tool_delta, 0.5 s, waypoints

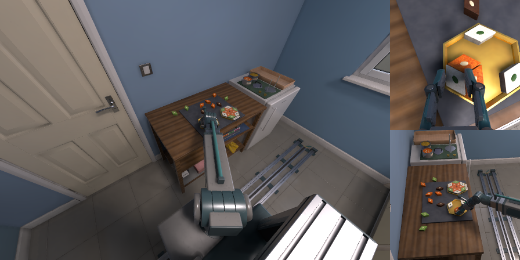R 65 751 735, -12 81 58, 98 0 21, 35. Base. Camera 1629, 0 75 66, 100 0 0

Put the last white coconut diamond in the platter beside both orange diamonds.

R499500501500500500507 B500500500
